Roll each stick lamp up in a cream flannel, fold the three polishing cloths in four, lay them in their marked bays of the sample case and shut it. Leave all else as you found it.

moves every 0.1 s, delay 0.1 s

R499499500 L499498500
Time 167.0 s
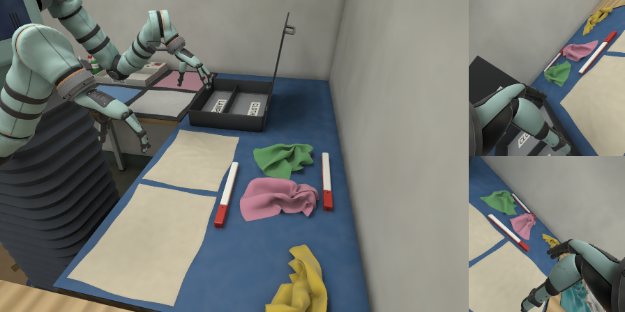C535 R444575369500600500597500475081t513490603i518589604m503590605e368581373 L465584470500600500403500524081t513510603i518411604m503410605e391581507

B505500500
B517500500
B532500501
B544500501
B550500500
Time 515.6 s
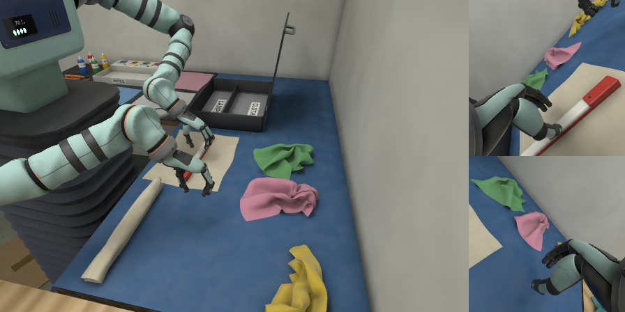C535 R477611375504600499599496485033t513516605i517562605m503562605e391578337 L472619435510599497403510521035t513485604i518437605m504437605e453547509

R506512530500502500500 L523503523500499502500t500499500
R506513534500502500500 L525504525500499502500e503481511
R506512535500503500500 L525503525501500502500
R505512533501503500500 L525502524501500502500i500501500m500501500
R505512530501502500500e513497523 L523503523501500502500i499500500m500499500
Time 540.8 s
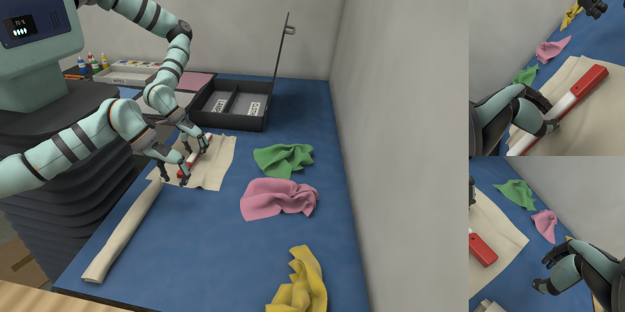C535 R462615387502600500597499477030t512518604i518561605m503561605e382583345 L467626434503600499403503524018t513475604i517445605m503444604e450552508

L493500501500499500500
L496501500500499500500
L497502500
L498501500
L499500500
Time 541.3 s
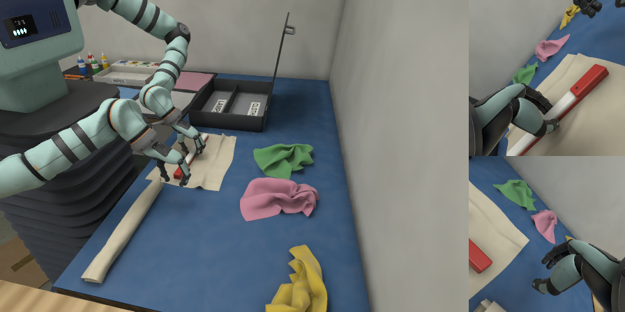C535 R462615387502600500597499477030t512518604i518561605m503561605e382583345 L465627435503600499403503522018t513475604i517445605m503444604e448554508

L499499500
Lt503487496i500510497m500504499
hold
hold
Lt501490497i499508498m500503499
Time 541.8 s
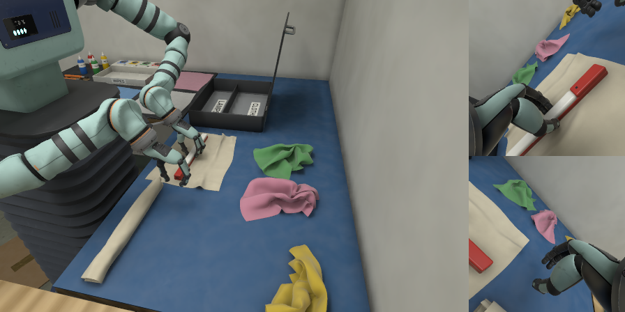C535 R462615387502600500597499477030t512518604i518561605m503561605e382583345 L465628435503600499403503522018t514475604i518445605m503444605e448554508

Lt501493499i500505499m500502500
Lt500498500i500502500m500501500
L499498500500499500500t500501500i501500500m500499500
Li500499500
L498498500t500499500i500501500m500501500
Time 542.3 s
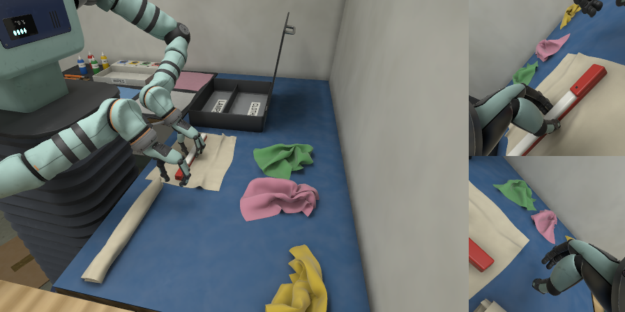C535 R462615387502600500597499477030t512518604i518561605m503561605e382583345 L465627435503600499402503522021t514477604i518444605m503444605e448554508

L498492502t500499500i500500499m500500499
L498486503t500501500i500498500m500498500e503492505
L499482504t500505500i500494500m500494500e504490506
L499482504t499506500e503491507
L498489502e501495504
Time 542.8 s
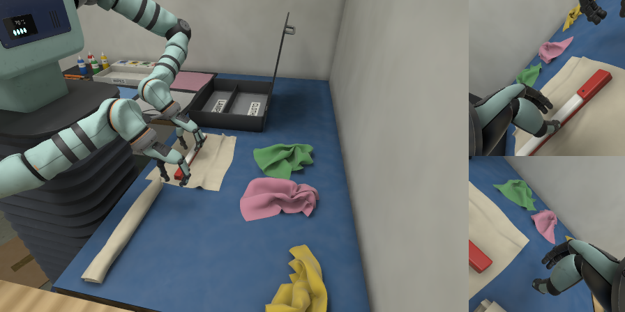C535 R462615387502600500597499477030t512518604i518561605m503561605e382583345 L464621436503600499402503522026t513479604i518441605m503440605e449551510

L499495501e500498501
Le500499500
Lt500501500
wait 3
L498499499
hold
L499499500
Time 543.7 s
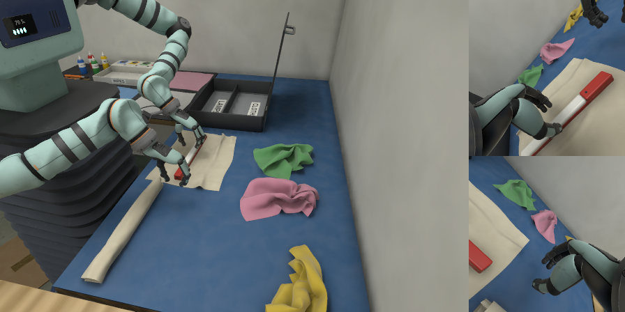C535 R462615387502600500597499477030t512518604i518561605m503561605e382583345 L464620437503600499402503522032t513483604i518438605m503438605e449550511

hold
hold
R493498507t500499500i500501500m500501500 L497500507
R486499514 L494501515
R481499518499500499500 L492501520
R479499521t500499500 L491502524500499499500
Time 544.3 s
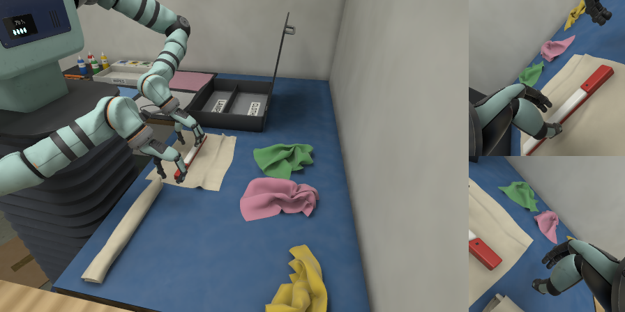C535 R458615391502600500597498477031t512518604i518561605m503561605e380584347 L463621441503600499402503522032t513483604i518438605m503438605e448549514

R480499523 L491503527e492491519
R482500523500500499500 L491503527e492489519
R484504522 L491503527500499500500e490489520
R485507522 L490502527e489489519
R486512523 L490502526e489489518
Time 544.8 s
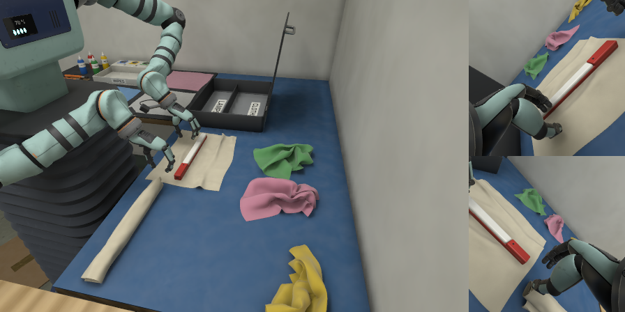C535 R448616404503600499597497477032t512517604i518561605m503562605e374586355 L458623456504600499402504520032t513483604i518438605m503438605e442545525

R487514523500501500500 L491502523e490490515
R489514520 L493502519e492491512
R491511515 L494501515500499500500
R495506507 L497500508
L498499501
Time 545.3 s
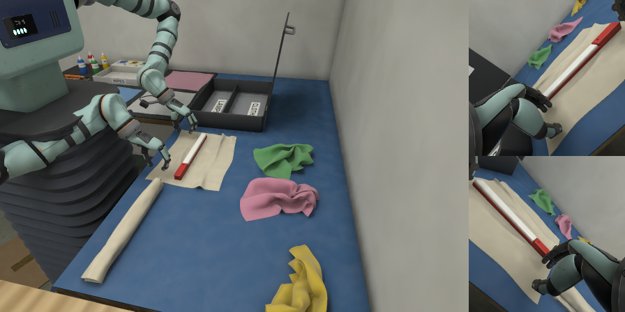C535 R443624414503600498597496476032t512517604i518561605m503562605e372587362 L454624467504600499402504519032t513483604i518438605m503438605e437539533

R499499499
hold
hold
R499502500 L500501500
R499505500 L500504500
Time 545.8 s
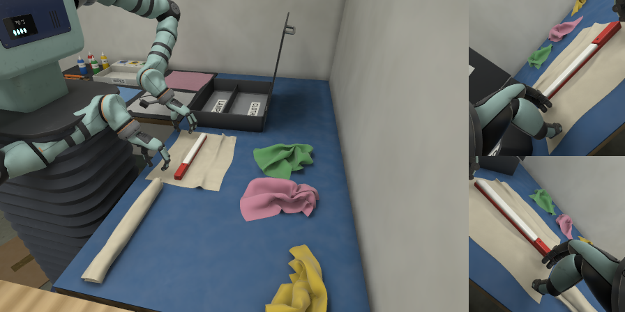C535 R442624414503600499597497476032t512517604i518561605m503562605e371587362 L454625467504600499402504519032t513483604i518438605m503438605e437539533

R498507500500501500500 L499505499
R498507500e502500497 L499506498
R498506499 L500505499501500501500
R498505499 L500504499
hold
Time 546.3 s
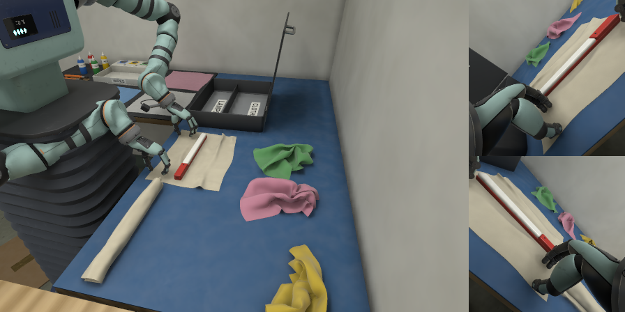C535 R442628415503600499597497475032t512517604i518561605m503562605e372587361 L454628467503600500402503519032t513483604i518438605m503438605e437541532

hold
hold
R499500499
R499501499 L499500499
R499501499
R500502500
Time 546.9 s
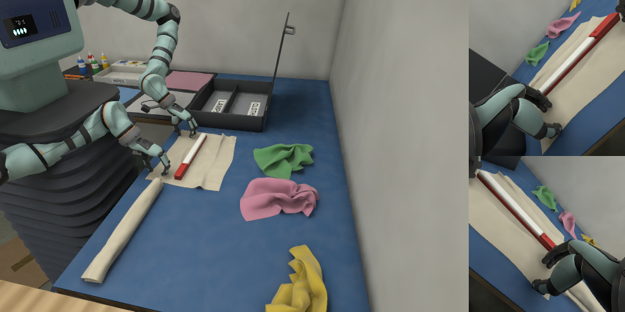C535 R442629415503600499597497475032t512517604i518561605m503562605e372587361 L454629467503600500402503519032t513483604i518438605m503438605e437542532

L500499500
Rt501499501 L500500500
R499501499t502499501
L500500499
L500501499
hold
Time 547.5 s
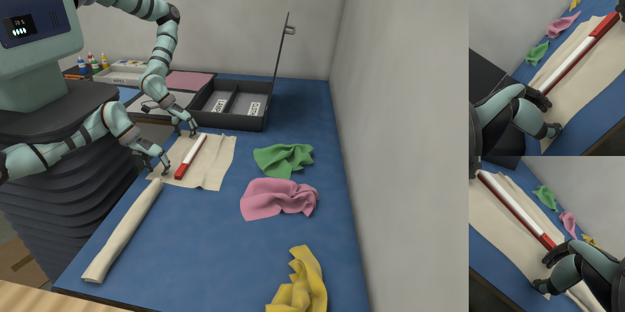C535 R442629415503600499597497475031t512517604i518561605m503562605e372587361 L454629467503600500402503519033t513483604i518438605m503438605e437542532

R500501499t501500500i500499500m500499500 Lt500498500i500502500
Lt500494499i499504499m500501500
R501501499t501501500i500501500 L501500499t500500501i500501500m500499500
Rt501506499i500498500m500498499 Lt501495499i500503499m500502500
Rt501502500i500499500m500499500 Lt500499500i500499500
Rt501504500 L501501500t501495499i500502500m500501500
Rt501509499i500496500m500498500 Lt501489498i500505499m500502499
R501500499t502514497i500493499m501496499 Lt501483496i500510498m500504499
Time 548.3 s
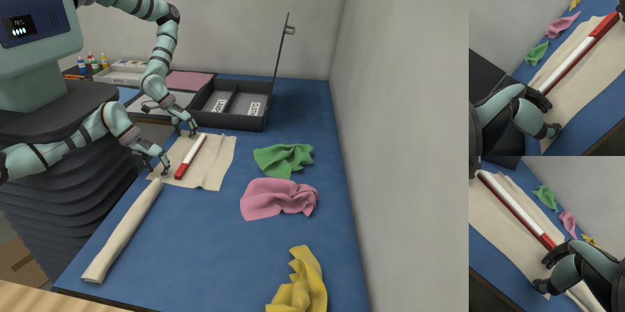C535 R442629415503600499597497475030t512518604i518560605m503560605e372587361 L454629467503600500402503519030t513483604i518441605m503440605e437542531

Rt501501500i500501500m501500500 Lt500499500i500498500m500499500
R502500499t501503500i500499500m500498500 Lt500499500i500500501m500501500
R501500499t500496502i500501501m500500501 L501500498t499505502i500496502m500500501
R500500499t500501500i500498500m500499500 Lt500502501i500500501m500500501
R500501499t501507498i500495499m500498499 Lt501494499i500504499m500502500
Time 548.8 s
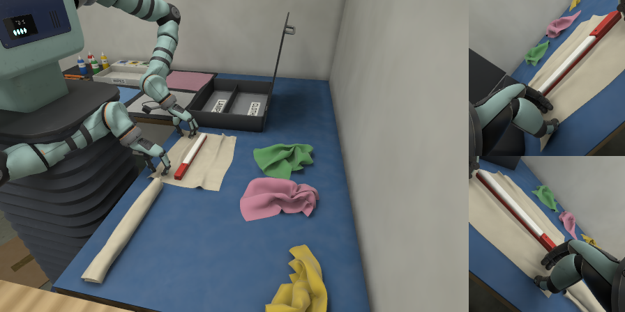C535 R442629415503600499597497475021t513524604i518557605m504557605e373587361 L455630467503600500402503519019t513475603i518446605m503441604e437542531

Rt500498500i500501500m500499500 Lt501489497i500508498m500505499
R501500498t500500501i500501500 L500501499t501488497
Rt500504500i500499500m500499500 L502500499t501489497i500506498m500505499
Rt500498500i500501500m500501500 L501500499t501493498i500504498m500504499
R501501499t500504499i500498500m500498500 L500500499t500497499i500503499
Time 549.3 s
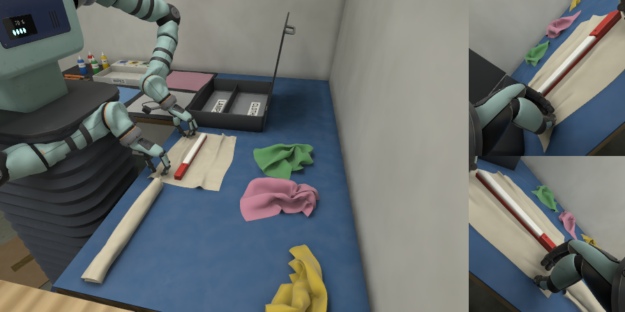C535 R442629415503600499597497475020t513523604i518556605m504556605e373587361 L455630467503600500402503519003t514465601i518453603m503445604e437542531

Rt499500500i500500501 Lt500499500i500502500m500502500
Rt500503500i499500500m500499500 L500501500t500502502i500500501m500501501
Rt501509498i500497499m500499499 Lt500503502
Rt501514497i500493498m500497499 Lt500504502i500498501
Rt501515496i500493498 L499501500t499505502
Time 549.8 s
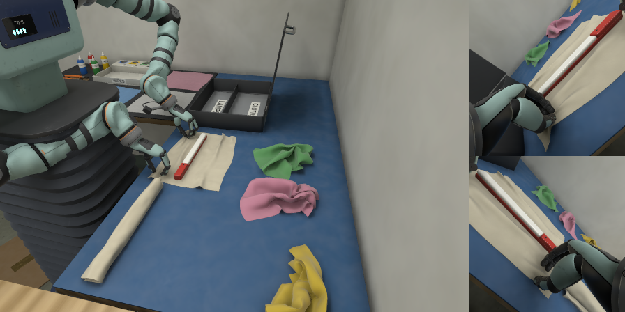C535 R443629415503600499597497475019t513523604i517554605m504555605e373587361 L456630467503600500402503519002t514465602i518454603m503447604e437542531

R501500499t501511497 Li500498501
Rt500495502i500504502m500501501 Lt499506502i500497501
Rt500496502i500502501m500500501
Ri500501501
Lt499506502m500499501
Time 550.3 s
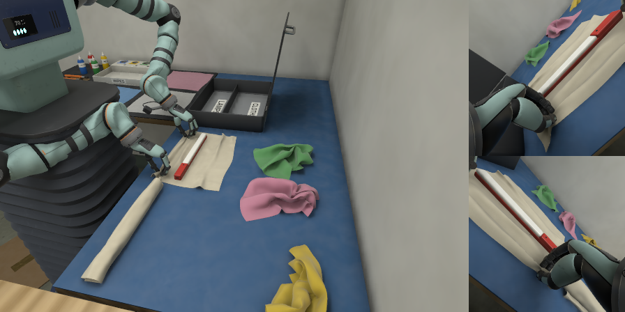C535 R443630414503600499597497475007t513531603i517550604m504552604e373587361 L456630467503600500402503519003t513466602i518453604m503448604e437542531

Rm500499500
Rt499499500 Li500497501
Rt499498500 L499501500t499507502
R500500499t499497502i500501501 L499500500t499506502m500500501
R501500499t500500501 L500500500t500504502m500499501
Rt500506498i500497499m500498499 Lt500499500i500501500m500501500
R501501499t501512496i500492497m500496499 L501500499t500493497i500505498m500502499
R501500498m500496499 Lt501491497i500507498m500503499
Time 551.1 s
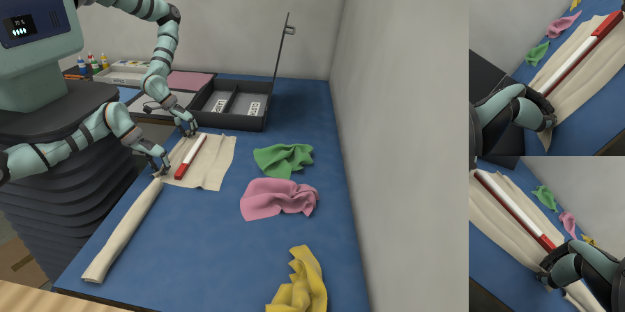C535 R443629414503600499597497475007t513531604i517550605m504551605e373587361 L456629467503600500402503519005t513467603i518451604m503448605e437542531

hold
R500499499
Rm500499500
L500499499t501492497i499505498m500501500
Rt501507497i499494498
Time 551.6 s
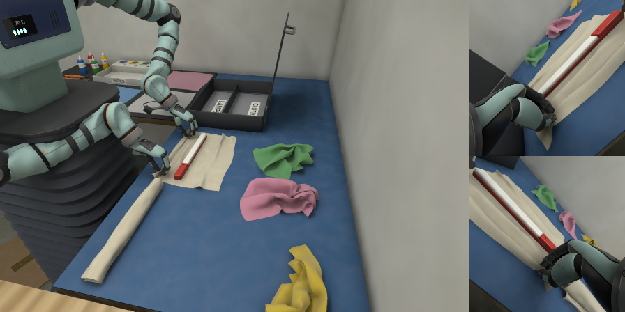C535 R444630414503600499597497475000t513536602i518547604m504547604e373587361 L456630467503600500402503519000t514464603i518453604m503451604e438542531

Rm500498499 Lm500501500
hold
R499500499 Li500506498
Rm500499500 Lt501492497
R500497499501500501500 L500497500500501501500
R502494499502499503500 L501493499500501503500m500501500
R503491498502498505500 L503491498501501505500
R504490498502499506500 L504490498501501506500
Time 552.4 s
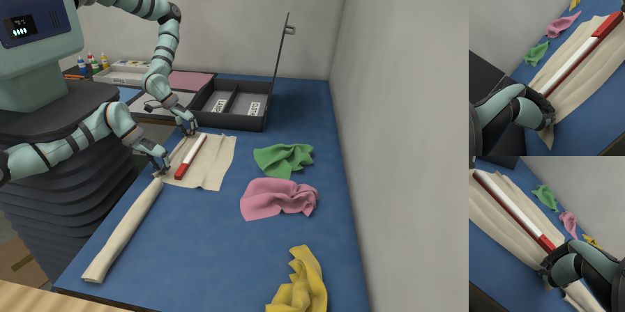C535 R444629414501600500597499476000t513536602i517547604m504547604e374587361 L456629467501600500402501520000t513463602i518453604m503452604e438541531

R505489498502500506500 L505489498501501506500
R506488497501500507500 L506488498502501506500
R507489496501500507500 L507488498502500507500i499507498
R508489496502500507500 L509488498502500508500
R509490496502500507500e513497505 L510490498502500508500
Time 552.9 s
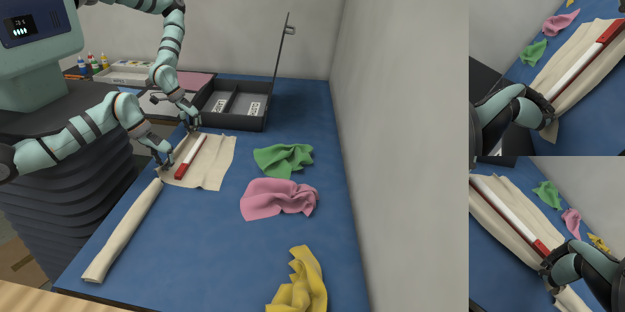C535 R447623413488599503597512477000t513536602i517547604m504546604e376586365 L460623466489599502403489521000t513463602i518453604m503453604e443534531

R510493495501500507500e516496502 L510492497502500508500m500501500
R511495495502500508500e517495503 L511495497502500508500t502492497
R512497496502500508500e519495503 L512497497502500508500
R512498496502500508500e522494500 L513498496502500508500i500507497
R513499496502500508500e524493497 L514498495502500508500
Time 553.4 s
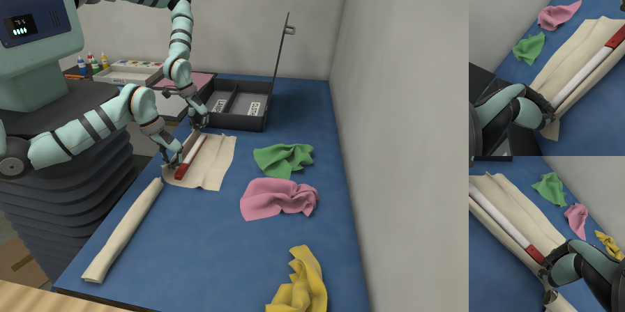C535 R453620411474596507594527478000t513536602i517547604m504546604e385584367 L466620465473596506406473521000t512463602i517454605m503454604e449527527

R513499495502500508500e524491496 L513498496502500508500
R512498495502500507500e522491497 L512499496502500508500
R511500497502500506500e519492498 L511501496502500507500
R510503497502500506500e518492497 L509503497501500505500
R508506497501500505500e518491493 L509505497501500504500
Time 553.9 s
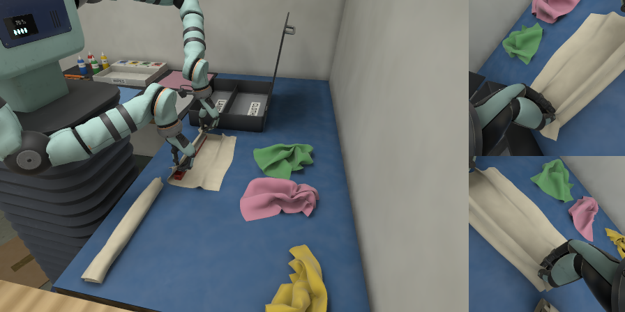C535 R460621410460591510589542479000t513536602i517547604m504546604e397579366 L473621463459591509411458519000t513463602i518454605m503454604e456524520

R507508497501500504500e518490490 L508508498501500505500
R507509497501500504500e516491492 L506509497501500504500
R506507497501500503500e513493494 L505507497501500503500e506503489
R503504498e507496496 L503504499
hold
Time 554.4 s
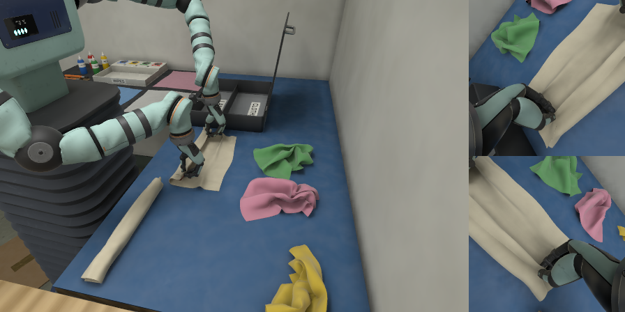C535 R464626409452587511584550480000t513536602i517547604m504546604e406575362 L477625462451587510415450519000t513463602i518454605m503454604e459526514

hold
hold
hold
L499498499500500499500
R500499499500500496500t501506498i500495499 L500499499499500496500t501494498i499506498
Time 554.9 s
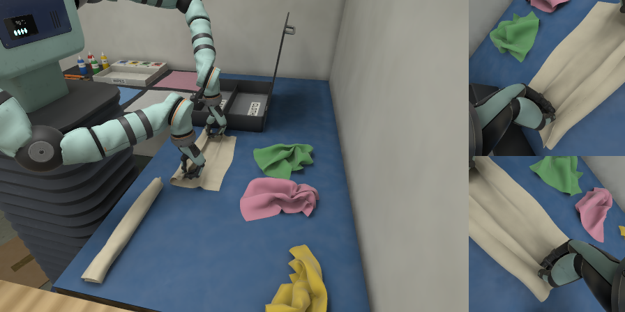C535 R464626409452587511585550480000t513536602i517547604m504546604e406575362 L477626462451587510415450519000t513463602i518454605m503454604e459526514

R501499499499500492500t500499500i500499500m500502500 L501499499499500492500t500501500i499501499m500498501
R501499498497500490500t500492502i500504501m500506501 L501499499498500489500t500509502i500495501m500494502
R501499498497500488500t500491502i500505501 L501500499497500488500t500509502m500495502
R501499499497500487500t500485502i501510501m500508501 L502500499497500487500t500514502i500490501m500491501
R503499498497500487500t500494501i501504500m500502501 L503499498497500486500t500505501i500497500m500498500
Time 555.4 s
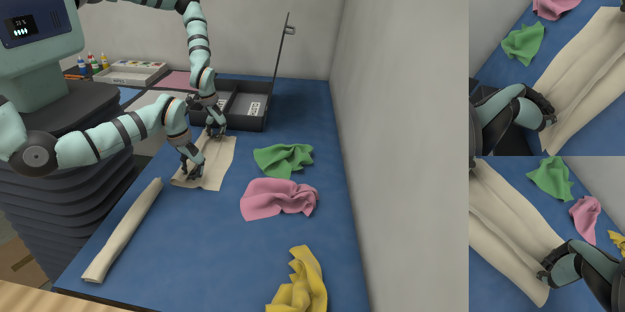C535 R466626408465593509591536479007t513531604i517550605m504551605e404576359 L479626462465593507409464520006t513469604i518451605m503450605e457528517

R505499498498500487500t500493500i500505500m500505500 L504498497497500487500t500507500i500494500m500495500
R505499498498500488500t500497500i500501500m500502500 L505498498497500488500t500501500i500499500m500499500
R506498497497500489500t500497500i500503500m500503500 L506498498498500488500t500504500i500496500m500496500
R507497497497500490500m500502500 L507497497498499489500t500502500i500499500m500499500
R507493497498500492500t500496500i500504500m500504500 L507494497498500492500t500505500i500495500m500495500
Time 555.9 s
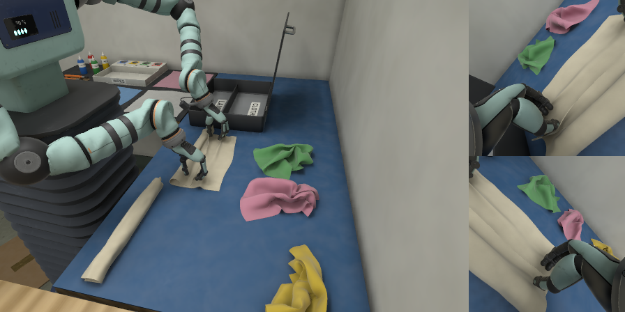C535 R470627407488599503597513477022t513522604i518556605m504556605e401577356 L483626461488599503403488521020t512477605i518444605m503444606e452534521

R506489498499500494500t500498500i500502500m500502500 L507490497499500494500t500502500i500499500m500498500
R506488498499500495500t500494500i500506500m500506500e505496496 L506487498499500495500t500507500i500494500m500494500
R506488497499500496500t500498500i500502500m500502500 L505488498499500496500t500502500i500499500m500499500
R507492497500500497500t500494500i500506500m500506500 L505493498499500497500t500507500i500494500m500494500
R507498497500500498500t500498500i500501500m500502500 L505498498t500501500i500499500m500499500
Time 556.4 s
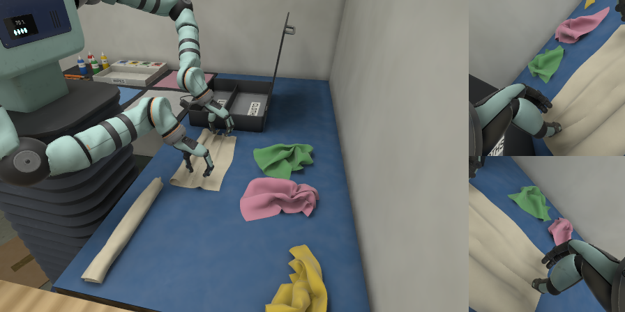C535 R474622406499600501597501477032t513517605i518562605m504562605e403576354 L487622459499600500402499521031t512482605i518439605m503439606e450534523

R507500497t500494500i500505500m500505500 L504500499500500498500t500506500i500494500m500494500e503499497
R507500498500500499500t500498500i500502500m500502500 L504500499t500501500i500499500m500499500
R506500498t500495500i500505500m500505500 L503499499500500499500t500506500i500494500m500494500
R505500498500500499500 L502500500
hold
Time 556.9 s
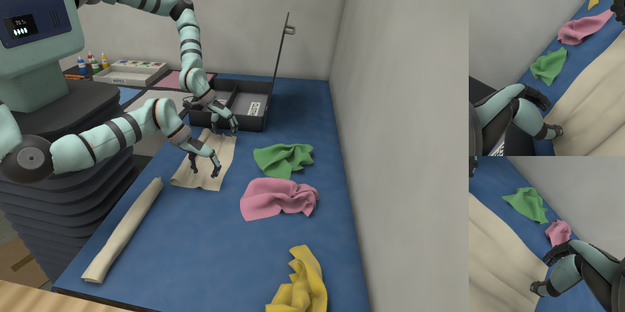C535 R479622405501600500597499477042t512512605i518566605m503567605e405575354 L490622459502600500402502521040t512487605i518435605m503434606e451534522

hold
hold
hold
R500503497499500499500t500501500i500499500m500499500 L500502499t501496500i500502500m500501500
R502506496t500502500i500498500m500497500 L501505498500500499500t501492499i500504499m500503499
R502507496t501505500m500499500 L502507498t501498500i500501500m500501500
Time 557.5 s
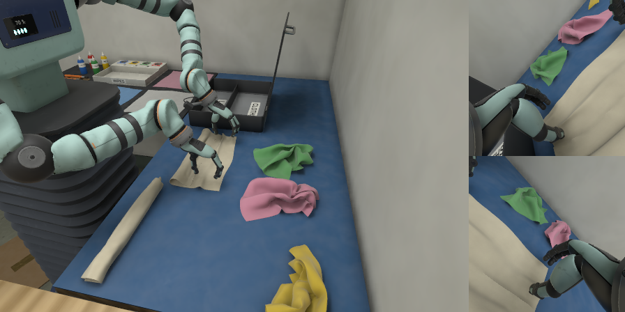C535 R480623404502600500597498477047t512510605i518569605m503569605e406574354 L491623459502600500402502521047t512490605i518431605m503431606e451535522

R502508496500500499500t500502500m500498500 L502507499t500495500i500503500m500503500
R501507498t500505500i500497500 L500506499t500501500
R500505499t500499500i500499500 L499505499t500497500m500501500
R499503500 L499504500t500502500m500501500
R499503499 L499502500
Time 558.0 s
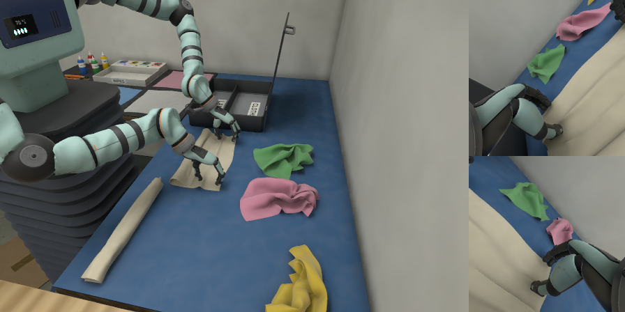C535 R481628403503600499597497477040t513514605i518566605m504567605e406574354 L492628459503600500402503521038t513485604i518435605m503434605e451538520

Lt500502500
L499499499
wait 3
R499499500 L499499500
R499500500
L499499499
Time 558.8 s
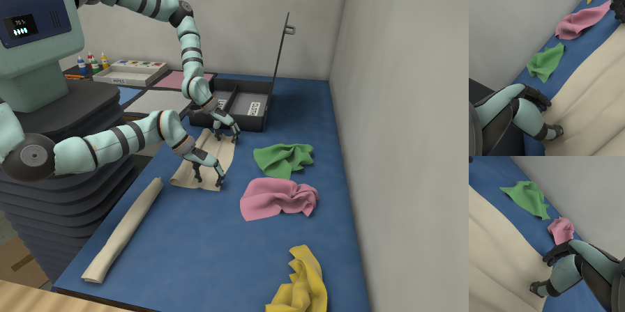C535 R481629403503600499597497477042t513512605i518566605m504567605e406574354 L492629459503600500402503521039t513487604i518435605m503434605e451539520

R499500499 L499500499
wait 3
R499501499t500502500i500498500m500498500 L499500499t500499500
Rt501505500i500497500 Lt500495500i500503500m500502500
Rt501510499i500493499m500497499 Lt501491499i500506499m500503499
Rt501515498i499491499m500496499 Lt501491499m500503499
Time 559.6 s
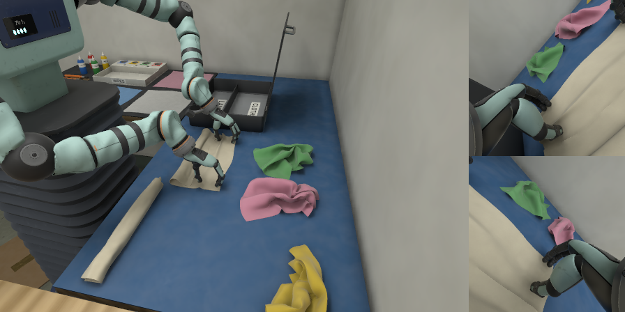C535 R481629403503600500597497477039t512513604i518564605m504565605e406574354 L492629459503600500402503521037t512486604i518437605m503435605e451539519

Rm500495499 Lt501490498i500505499m500504499
R500501499t501513498i500494499m500495500 Lt501492499
Rm500496500 Lt501492499i500503500m500503500
R500500499t501506499i500499500 L499500500i500503500m500503500
Rt500503500 Lt500497500i500502500
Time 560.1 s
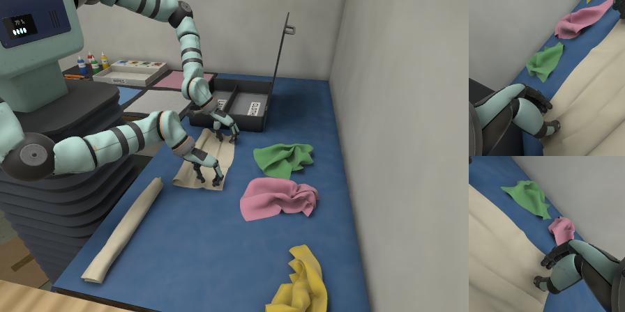C535 R481629403503600500597497477021t513523603i518555604m504559604e406574354 L492629459503600500402503521024t513477603i518443604m503440604e451539519

Rt500500501i500501501 Lt500499500
Li500499500
R499501499t500499501i500502501m500500501 Lt500501501i500498501
Rt500498500 Lt500503501i500497501m500500501
R499500499t500497500i500502500 Lt500499500i500500501
R499500499t500498500i500501500m500499500 Lt500494499i500504499m500502500
R498500499t500498501 L498501500t501489497i500508498m500504499
Rt500499501i500498500m500498500 Lt501488497
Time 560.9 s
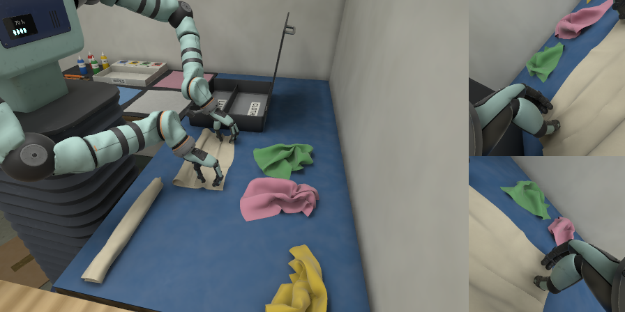C535 R481629403503600500597497477022t513523604i517557605m504558605e406574354 L491629459503600500402503521021t513477604i518445605m503442605e451539519

R498501500t500502500 L499500500i500505499m500504499
Rt500507498i500494498m500497499 Lt500493498i500503499
Rt501512497i500492498m500496499 Lm500503500
Rt501510498 L499500499t500500501i500500501m500501500
Rt501508498i500497499 Lt500503502i500498501
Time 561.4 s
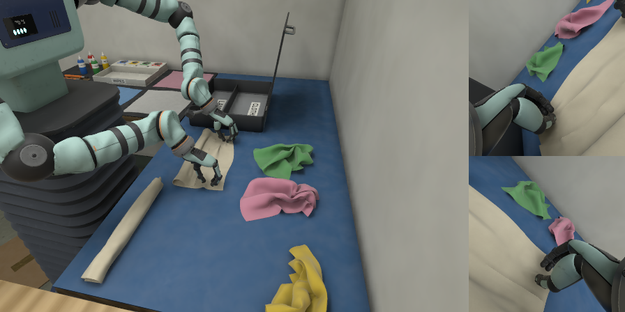C535 R481630403503600499597497477011t513529603i517551604m504554604e406574354 L491630459503600500402503521004t514465601i518451603m503446604e450539519

Rt500503500i500500501 Lt499505502
Rt500500501 Li500498501m500500501
Rt500498501i500502502 L498501500t499506502i500498501
R499501498 Li500498501
Ri500501500 Lt499506502
R499501499t500497501i500502500m500500501 L498501500t500506502i500498501
Rt499495501i500503500m500501501 Lt499507502i500497501
Rt499494501i500504501 Lt499508502i500497501
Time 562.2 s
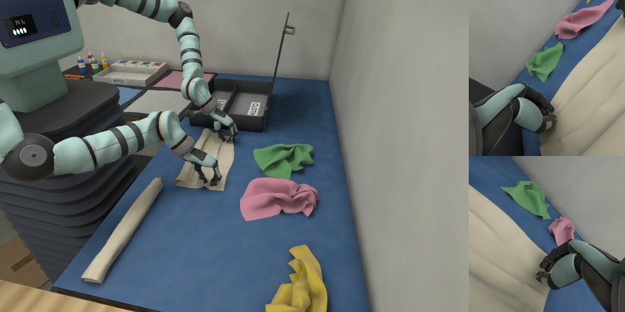C535 R481630403504600499597496477009t513531603i517551605m504553605e406574354 L491630459504600500402504521007t513467602i518449605m503446605e450540519

Lt499509502i500496501
Rt499493502m500502501 Lt499510503
Rt499492502 L498501500t499511503i500495501m500499501
Rt499491502i500503501m500502501 L498501500500500500500t499512503i500495501
Rt499490502m500502501 Lt499513503
R499498499t499487502i501505501m500505501 Lt499514503m501499501
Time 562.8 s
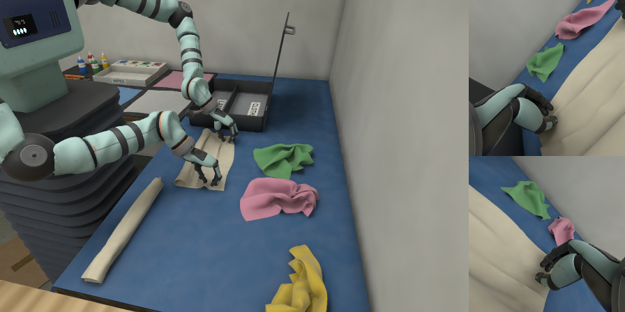C535 R481629403504600499597496477012t513529604i517553605m504553605e406574354 L492629459504600499402504521011t513469603i518445605m503446605e450539520

R499497499t499486501i501506500m499506500 Lt499515502
R500497499500500501500t499487501m500505500 Lt499516502
R501496499t499491500m500502500 Lt499517502i500501500
R502495499500500501500t500496500i499503500m500502500 Li500502500m500499500
R503496499t501502500m500502500 Lt500515502
